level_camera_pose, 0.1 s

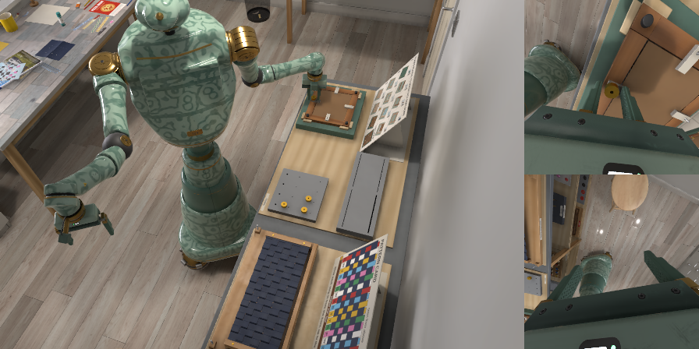R -576 1108 660, 1 100 1, -97 1 -24, 110. L 162 1424 1573, 0 100 1, 99 0 -11, 33. Base. Camera 1510, -5 79 62, 100 6 0
R356777415501600501403501476110 L541856643500600501599500489033 B500500500

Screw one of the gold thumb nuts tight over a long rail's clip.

L541856643500600500594500535033
